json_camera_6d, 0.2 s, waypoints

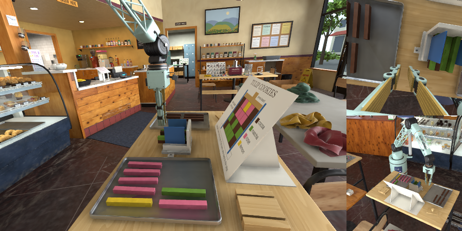R -55 21 834, 5 95 32, -14 33 -93, 25. Base. Camera 367, -5 -94 -33
{"arm": {"position": [-0.055, 0.021, 0.834], "rotation": [0.989, 0.001, -0.151, -0.143, 0.325, -0.935], "gripper": 0.025}, "base": [0.000, 0.000, 0.000]}

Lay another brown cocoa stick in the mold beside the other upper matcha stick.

{"arm": {"position": [-0.023, 0.007, 0.875], "rotation": [0.988, -0.002, -0.151, -0.142, 0.341, -0.929], "gripper": 0.025}, "base": [0.000, 0.000, 0.000]}
